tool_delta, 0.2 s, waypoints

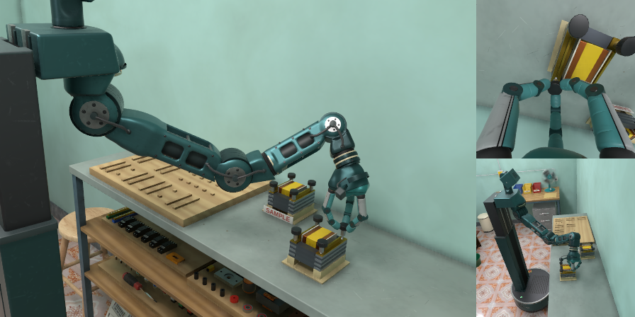R 291 550 998, 3 100 -2, -57 3 82, 18, tips 0 -19 151, 15 9 151, -14 8 152. Base. Camera 665, 2 36 93, 100 -5 0

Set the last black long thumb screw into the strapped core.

R501499505500499454485t500513494i486488490m515487490
